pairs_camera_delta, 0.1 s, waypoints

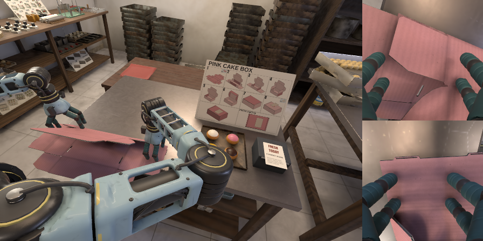R -107 125 726, -8 75 66, -24 63 -74, 59, tips 19 -38 131, 19 37 131, -19 38 131, -19 -38 131. L -475 25 746, 12 78 62, 98 -21 8, 90, tips 19 53 131, 19 -53 131, -19 -53 131, -19 53 131. Base. Camera 1447, 8 -75 -66

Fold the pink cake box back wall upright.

R: position x=+0 y=+5 z=+4 rotation rx=+0.6 ry=+0.1 rz=+0.2 grip=+1 thumb thumb_x=+0 thumb_y=+0 thumb_z=+0 index index_x=+0 index_y=+0 index_z=+1 middle middle_x=+0 middle_y=+0 middle_z=-1 ring ring_x=+0 ring_y=-1 ring_z=+0 | L: position x=-2 y=+14 z=+12 rotation rx=+1.7 ry=-0.3 rz=+6.1 grip=+1 thumb thumb_x=+0 thumb_y=+0 thumb_z=+0 index index_x=+0 index_y=+0 index_z=+0 middle middle_x=+0 middle_y=+0 middle_z=+0 ring ring_x=+0 ring_y=-2 ring_z=+1 | base forward=+0 left=+0 turn_left=+0.0
